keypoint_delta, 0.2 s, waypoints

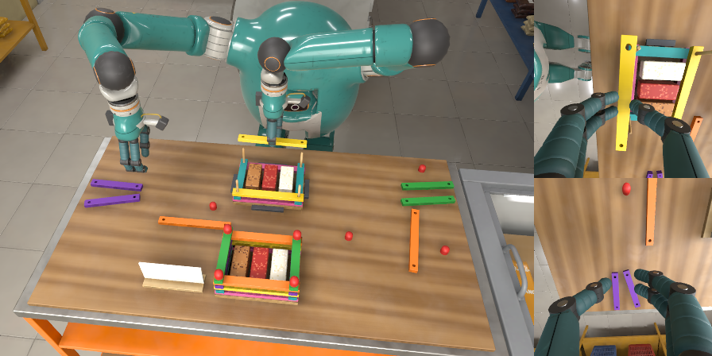R -283 686 675, 0 100 0, -10 0 -99, 31, tips 0 -25 146, 12 23 147, -12 23 147. L 19 717 784, 0 100 1, -11 1 -99, 14, tips 0 17 146, 12 -14 147, -12 -14 147. Base. Camera 839, 0 74 67, 100 0 0

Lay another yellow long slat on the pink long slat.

R500500500501500505500500496t500500500i500500500m500500500 L500502495502499515499499487t500494498i500504498m500504499
